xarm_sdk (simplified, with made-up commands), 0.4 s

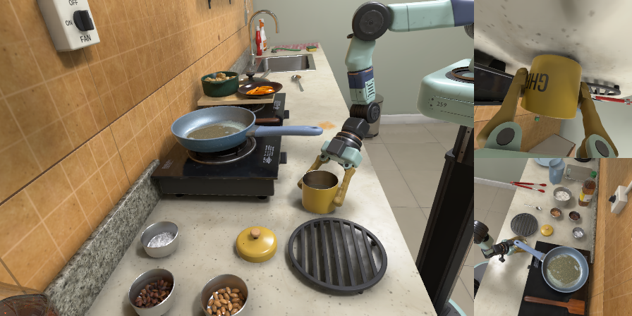R 355 -152 888, 76 8 -64, -10 100 0, 83. Camera 796 213 1310, -46 -74 -49, -82 57 -10
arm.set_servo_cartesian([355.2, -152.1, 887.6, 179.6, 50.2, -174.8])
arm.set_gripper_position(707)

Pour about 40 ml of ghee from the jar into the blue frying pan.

arm.set_servo_cartesian([361.6, -130.4, 931.9, 179.7, 50.0, -188.2])
arm.set_gripper_position(595)
